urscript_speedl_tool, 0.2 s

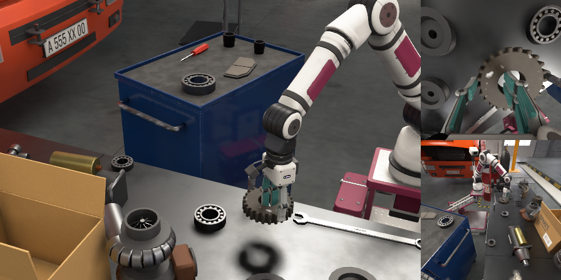R 167 801 1012, 1 100 -2, -36 2 93, 51. Camera 924, 0 51 86, 100 0 0

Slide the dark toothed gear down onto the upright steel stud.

speedl(in_tool([-0.003, 0.014, -0.101, 0.02, 0.01, 0.13]), a=5)
rq_move(167)
